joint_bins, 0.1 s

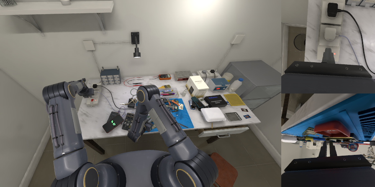R joints -24 88 4 108 -110 87 -12, 430 -127 41, 65 -61 -45, 60 78 -19, 9. L joints 9 65 -19 56 3 34 -20, 683 374 88, 34 4 -94, 0 -100 -4, 0. Torso joints 569. Base. Head -6 50. Camera 51 -6 828, 64 -7 -77, -10 -99 0

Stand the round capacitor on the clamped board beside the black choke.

128 129 127 127 128 127 128 14 128 129 128 128 128 128 128 0 129 128 128 128 128 128
